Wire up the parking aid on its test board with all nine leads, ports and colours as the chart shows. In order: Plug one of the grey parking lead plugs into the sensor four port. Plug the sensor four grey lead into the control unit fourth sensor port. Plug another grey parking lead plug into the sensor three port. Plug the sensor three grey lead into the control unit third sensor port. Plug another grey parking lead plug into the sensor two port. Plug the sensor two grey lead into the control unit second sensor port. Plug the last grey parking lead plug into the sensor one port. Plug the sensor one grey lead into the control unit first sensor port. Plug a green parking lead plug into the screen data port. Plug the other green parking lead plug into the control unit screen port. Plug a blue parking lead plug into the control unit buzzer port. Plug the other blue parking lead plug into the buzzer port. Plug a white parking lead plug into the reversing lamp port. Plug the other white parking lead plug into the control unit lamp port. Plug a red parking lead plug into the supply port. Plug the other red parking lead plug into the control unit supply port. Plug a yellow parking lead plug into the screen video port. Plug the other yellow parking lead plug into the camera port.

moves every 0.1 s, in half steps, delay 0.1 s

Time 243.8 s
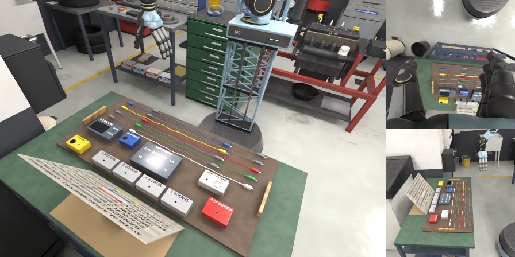C543 R455605508500600500590500456152t500408676i530590678m500590678r470590678e520456561

hold
Ri500503499r500503499
Ri500513494r500513494
Ri500520490r500520490
Ri500527483r500527483
Ri500521485r500521485
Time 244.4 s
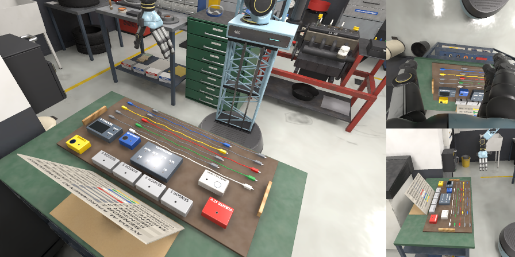C543 R455605508500600500590500456152t500407676i530611668m500590678r470611668e520456561

Ri500513490r500513490
Ri500507494r500507494
hold
hold
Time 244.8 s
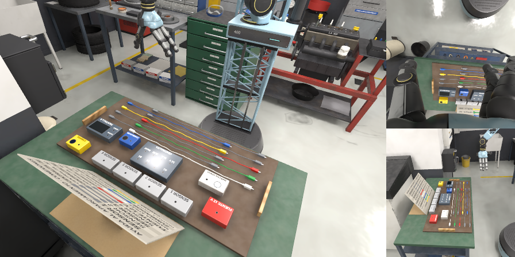C543 R455605508500600500590500456152t500407676i530624657m500590678r470624657e520456561

R500500498
R503500496 B500500498
R503500496 B500500496
R503500496500498500500 B500500494
R503500492 B500500493
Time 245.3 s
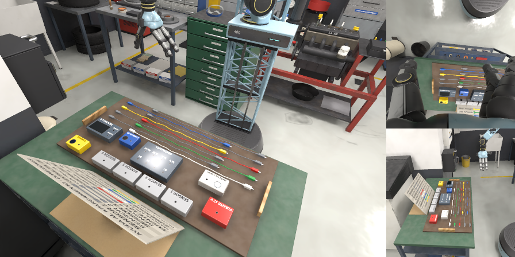C543 R455605508500600500590500455152t500407676i530625657m500590678r470625657e520456562

R506500489500498500500 B500500491
R509500485500498500500 B500500489
R509498483500496500500 B500500487
R509498481500496500500 B500500486
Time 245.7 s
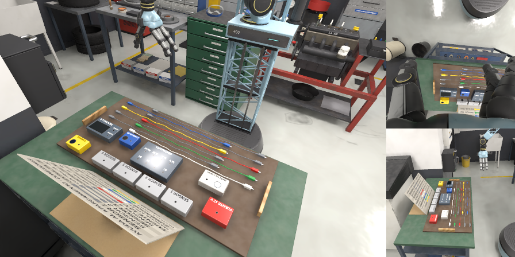C543 R454605509500600500589500455152t500407676i530625657m500590678r470625657e520456563

R512500478500496500500 B500500484
R515500472500494500500 B500500483
R518500469500492500500 B500500482
R518500467500492500500 B500500481
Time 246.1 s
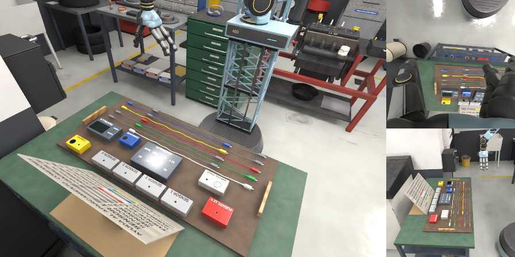C543 R453605511500600500589500454152t500407676i530625657m500590678r470625657e519456564

R518500465500494500500 B500500479
R519500461500494500500 B500500478
R521500459500492500500 B500500477
R524500457500492500500 B500500476
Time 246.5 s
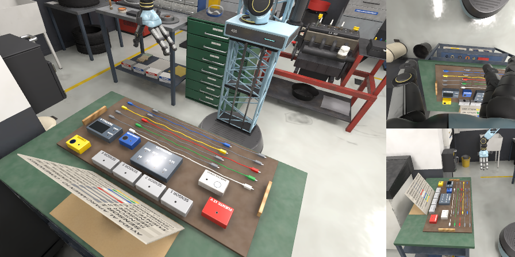C543 R453605512500600500588500453152t500407676i530625657m500590678r470625657e518456565

R524500454498490500500 B500500476
R525500452498490500500 B500500475
R525500452500490500500 B500500475
R525498452500490500500 B500500474
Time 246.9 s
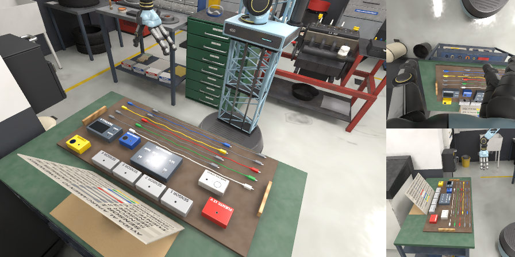C543 R452605513500600499588500453152t500407676i530625657m500590678r470625657e517456567

R525498450500490500500 B500500474
R527500448500490500500 B500500474
R528500446500490500500 B500500475
R528500446500490500500 B500500475
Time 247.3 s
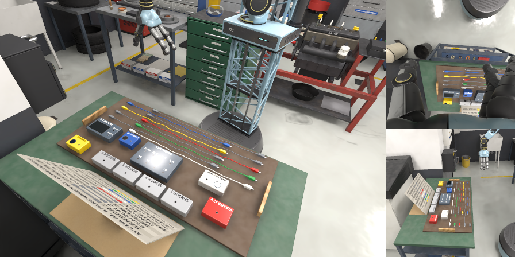C543 R452605513500600500588500453152t500407676i530625657m500590678r470625657e516456568

R527500448500490500500 B500500475
R525500450500490500500 B500500475
R525500450498490500500 B500500476
R525500452498490500500 B500500477
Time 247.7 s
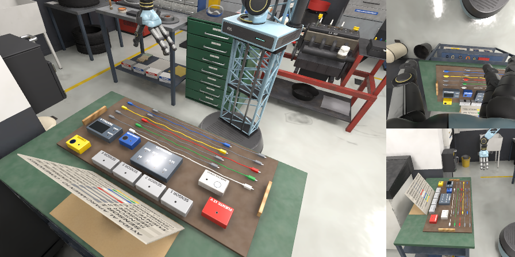C543 R452605513500600500588500453152t500407676i530625657m500590678r470625657e515456569

R527500452500490500500 B500500478
R524500454500490500500 B500500478
R524500454500492500500 B500500479
R522500457500492500500 B500500481
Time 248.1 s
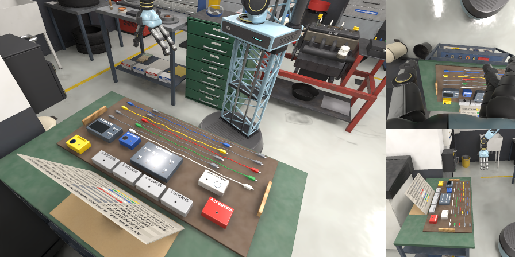C543 R453605512500600500588500453152t500407676i530625657m500590678r470625657e514456570

R521500459500492500500 B500500483
R521500459500492500500 B500500484
R521498463500492500500 B500500485
R518498467500494500500 B500500486
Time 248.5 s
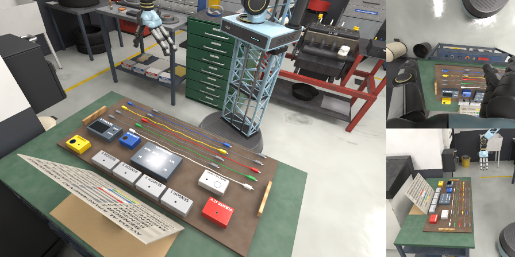C543 R453605511500600500589500454152t500407676i530625657m500590678r470625657e514456570

R515500470498494500500 B500500488
R513500472498494498500 B500500490
R512500476500494498500 B500500492
R512500480500496500500 B500500494
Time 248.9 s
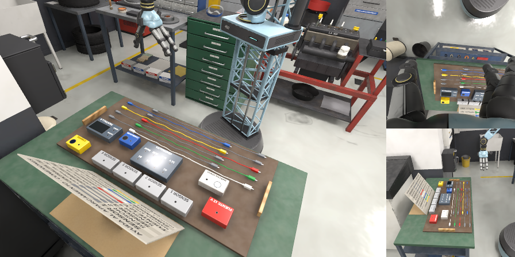C543 R454605509500600500589499455152t500407676i530625657m500590678r470625657e513457570

R509500481 B500500495
R508498487500498500500
R506500491
R506500491500498500500
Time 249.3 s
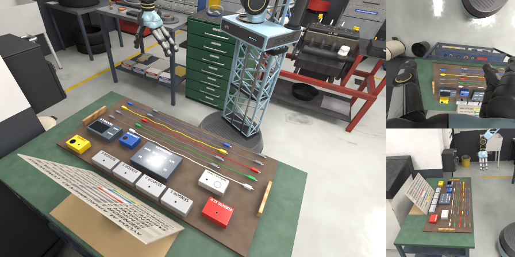C543 R455605508500600500590500456152t500407676i530625657m500590678r470625657e513457570

R504500491500498500500
hold
R500500500
hold
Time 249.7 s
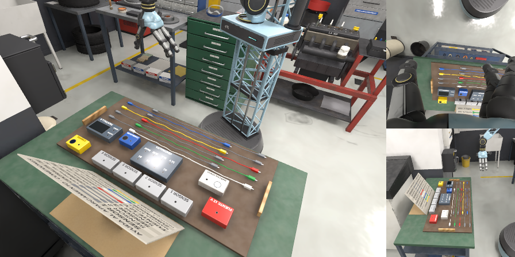C543 R456605506500600500590500457152t500407676i530625657m500590678r470625657e513457569

hold
hold
R514492480498500502500t500502500m500498500
R528484458t500506500m500494500
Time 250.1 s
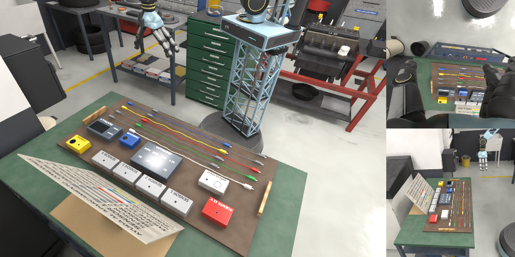C543 R456605505500600499590500456152t500408676i530625657m500589678r470625657e514456569

R544476435495502503500t500509500m500492500
R555472418493502503500t500510500m500491500
R563466408491502505500t500510499m500490499
R568462400491502505500t500509499m500490499
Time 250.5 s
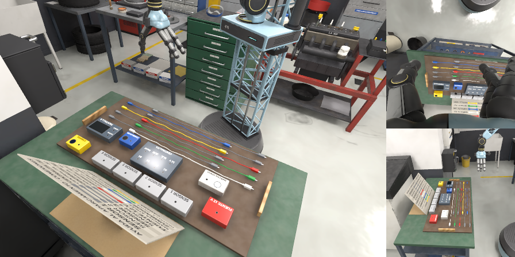C543 R467599489497600495589500455134t500420676i530625657m500577679r470625657e520453563

R569462396489502504500t500507500m500490500
R569462394489500504500t500506500m500490500
R569462396489500504500t500506500m500489500
R571462397491502505500t500507500m500489500
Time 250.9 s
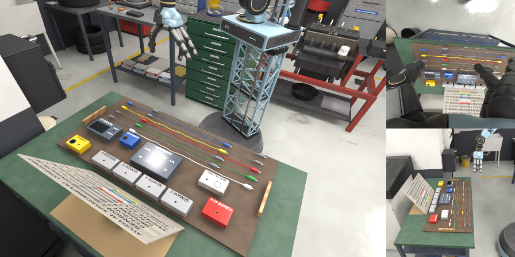C543 R481591468494599488589500454113t500428676i530625657m500564678r470625657e528449555

R571464397491502505500t500508500m500489500
R569464396489500504500t500508500m500489500
R567462396489500504500t500509499m500489499
R566462400489502504500t500509499m500489494
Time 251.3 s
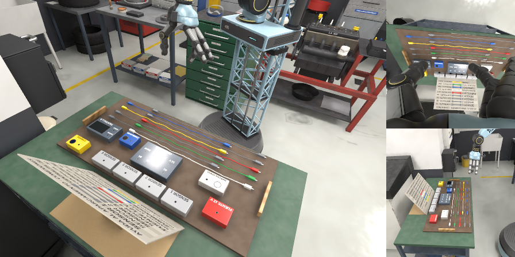C543 R495583446490598482588500453091t500437676i530625657m500550678r470625657e535448546

R561466407491502505500t500509500m500489489
R555472420491500505500t500509500m500489485
R541478440493500503500t500509500m500490488
R530484457494500501500t500510496m500490493
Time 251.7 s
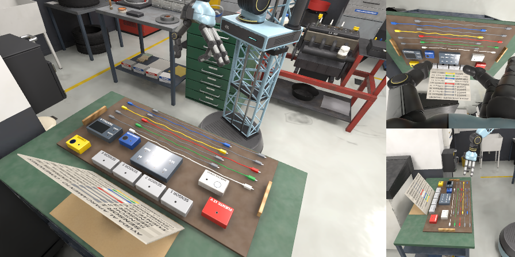C543 R507577429487597477588501452065t500447676i530625657m500535662r470625657e540447539

R516490476t500511491m500490498
Rt500511487m500495500
Rt500510486m500495500
Rt500509490m500495500
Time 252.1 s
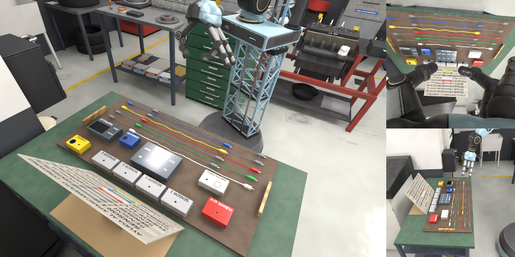C543 R509576426487596476588500452041t500462663i530625657m500526660r470625657e541448538

Rt500508495
Rt500507499
Rt500506501
Rt500506501
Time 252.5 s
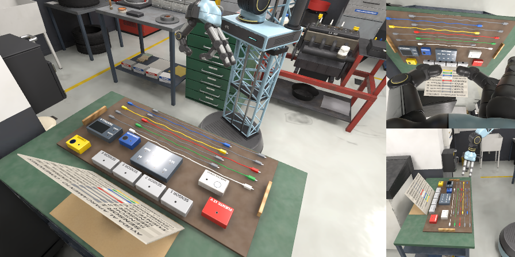C543 R509576426487596476588500452028t500471658i530625657m500522660r470625657e541448538

Rt500502500i500499501m500498499r500499501
Ri500500501m500501500r500500501
Rt500503500m500501500e501508504
Rt500502499i500498502m500497499r500498502
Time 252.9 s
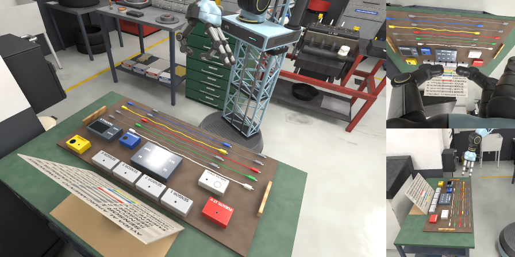C543 R509576426487596476588500452026t500473658i530625657m500522660r470625657e541448539

Rt500501500i500499500m500500501r500499500e505514507
Rt500501500i500501499m500501500r500501499e507512507
R500500500e507516507
Ri500505496m500501500r500505496e507514507
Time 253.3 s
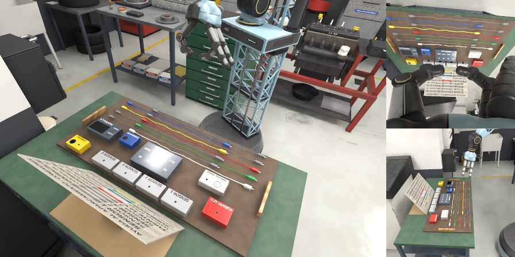C543 R509576426487596475588500452024t500475658i530622659m500522660r470622659e542451540

Ri500503497r500503497e507518507
Ri500501499r500501499e508520510
Re508522510
Re508524510
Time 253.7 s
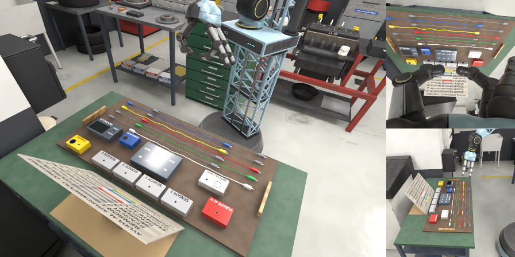C543 R509576426487596475588500452024t500475658i530625657m500522660r470625657e544455542

Re508526510
Re510528510
R500498500e510528510
Re510530510
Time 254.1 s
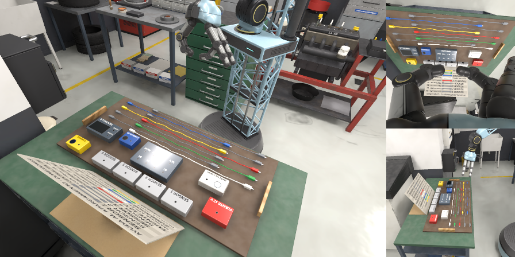C543 R509576426487596476588500452024t500475658i530625657m500522660r470625657e546460544

Re510532510
Re512534510
Re512536510
Re512538510
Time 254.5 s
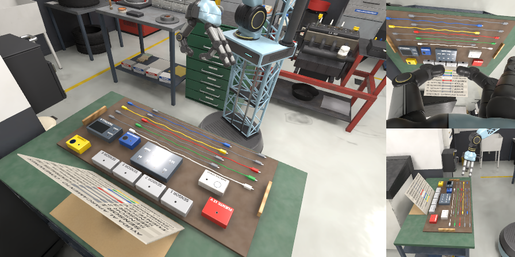C543 R509576426487596475588500452024t500475658i530625657m500522660r470625657e548467546

Re510538510
Re511538508
Re511538508
Re511538508
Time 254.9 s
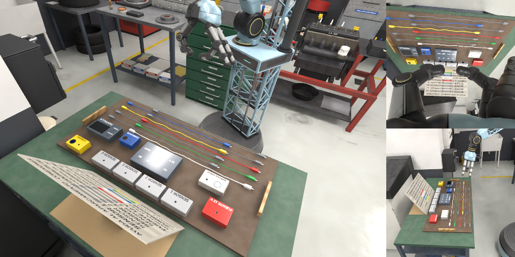C543 R509576426487596475588499452024t500475658i530625657m500522660r470625657e551475549

Re511538508
Re509540506
Re509540506
R498500500e509540506
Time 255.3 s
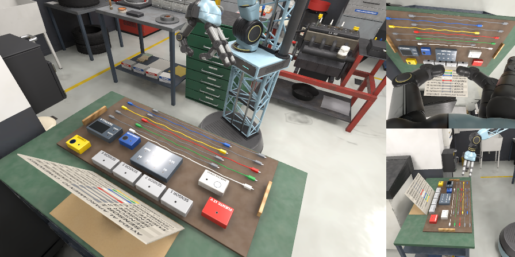C543 R509576426487596475588499452024t500475658i530625657m500522660r470625657e552480550

Re507540505
Re508540503
R500500500502502500500e508540503
Re506540503
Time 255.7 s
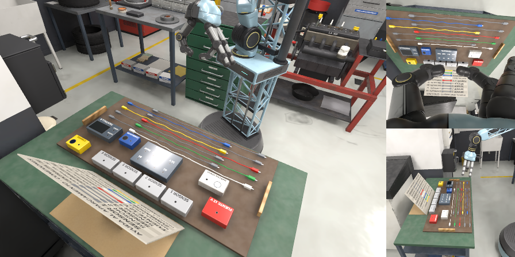C543 R509575426487596476588500452024t500475658i530625657m500522660r470625657e555491551

Re506540503
R500500500500500500500e506540503
Re506540503
R500500500e504540503
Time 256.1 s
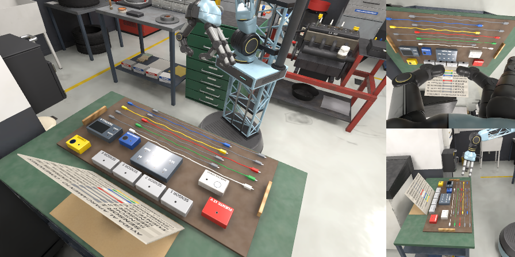C543 R509576426487596476588500452024t500475658i530625657m500522660r470625657e556497552

Re504540503
Re504542501
Re502544500
Re502544500
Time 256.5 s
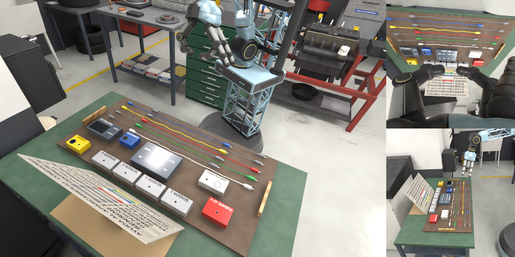C543 R509576426487596476588500452024t500475658i530625657m500522660r470625657e557508552

Re500544498
Re500544498
Re498544498
Re498544498
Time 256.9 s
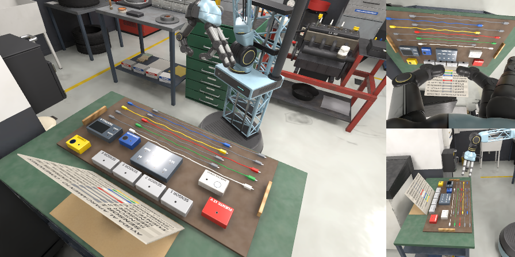C543 R509576426487596476588500452024t500475658i530625657m500522660r470625657e557517552

Re499544496
Re497544495
Re497544495
Re497542495
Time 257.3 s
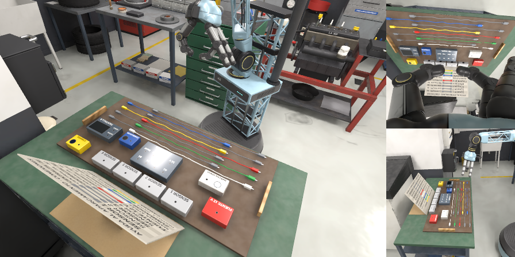C543 R509576426487596476588500452024t500475658i530625657m500522660r470625657e556526551

Re497538495
Re497532495
R500502500e497528495
Re497526495
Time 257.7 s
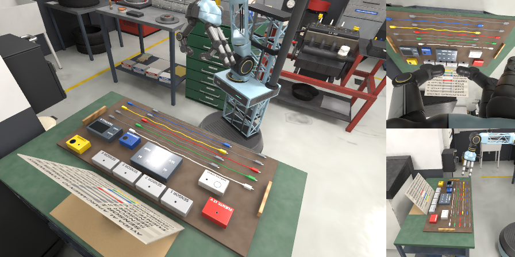C543 R509576426487596476588500452024t500475658i530625657m500522660r470625657e556532550

Re497524495
Re497522495
Re497520495
hold
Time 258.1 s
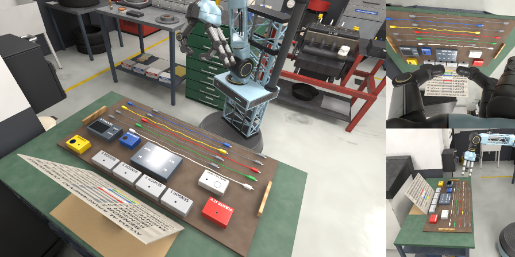C543 R509576426487596476588500452024t500475658i530625657m500522660r470625657e555537549

R500502500e498514498
Re498514498
hold
hold
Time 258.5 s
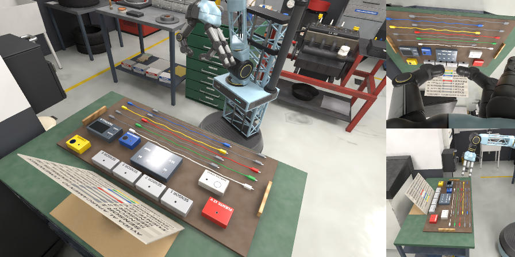C543 R509576426487596476588500452024t500475658i530625657m500522660r470625657e555539548

hold
hold
hold
R500498500e498510498
Re497520495
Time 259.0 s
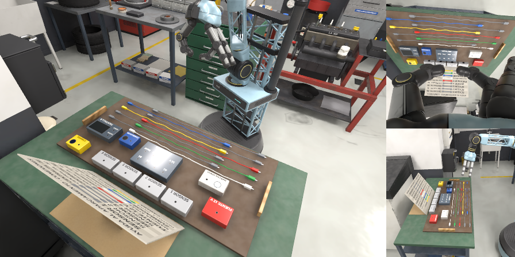C543 R509576426487596476588500452024t500475658i530625657m500522660r470625657e555539548

Re495530493
Re495532493
R500502500e495528493
Re497520495
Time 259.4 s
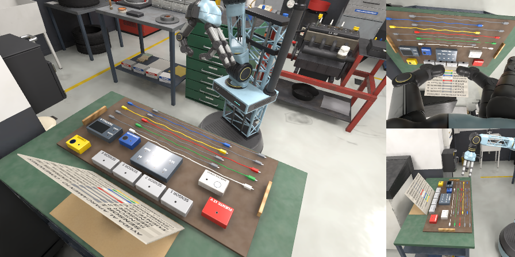C543 R509576426487596476588500452024t500475658i530625657m500522660r470625657e554546547

hold
hold
hold
hold
hold
